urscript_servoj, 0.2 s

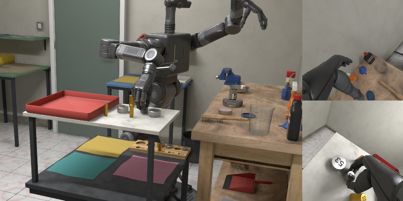R joints 63 100 -66 95 -123 81 -97, 303 -701 349, 0 -1 -100, 11 -99 1, 26, tips 15 25 124, 24 66 125, 6 66 125, -10 41 60, -21 40 54. L joints 114 2 -56 61 61 -112 50, 504 -10 680, 0 0 -100, -100 0 0, 96, tips 15 12 123, 21 -106 124, 4 -106 125, -13 -107 122, -28 -104 102. Torso joints 391. Base. Camera 1168 -1948 767, -54 81 -25, 83 56 3
servoj([1.1005, 1.7514, -1.1471, 1.6497, -2.1414, 1.4190, -1.6966]) # right
rq_move(186) # right
set_thumb([0.015, 0.025, 0.124]) # right
set_index([0.024, 0.066, 0.125]) # right
set_middle([0.006, 0.066, 0.125]) # right
set_ring([-0.010, 0.041, 0.060]) # right
set_little([-0.021, 0.040, 0.054]) # right
servoj([1.9920, 0.0278, -0.9745, 1.0728, 1.0611, -1.9527, 0.8763]) # left
rq_move(0) # left
set_thumb([0.015, 0.012, 0.123]) # left
set_index([0.021, -0.106, 0.124]) # left
set_middle([0.004, -0.106, 0.125]) # left
set_ring([-0.013, -0.107, 0.122]) # left
set_little([-0.028, -0.104, 0.102]) # left
set_torso([0.391])
set_base([0.000, 0.000, 0.0000])

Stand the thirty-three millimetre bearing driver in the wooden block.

servoj([1.1043, 1.7505, -1.1356, 1.6510, -2.1402, 1.4329, -1.7034]) # right
rq_move(226) # right
set_thumb([0.016, 0.039, 0.120]) # right
set_index([0.023, 0.057, 0.123]) # right
set_middle([0.006, 0.060, 0.123]) # right
set_ring([-0.010, 0.041, 0.058]) # right
set_little([-0.021, 0.041, 0.052]) # right
set_base([0.000, 0.000, 0.0001])
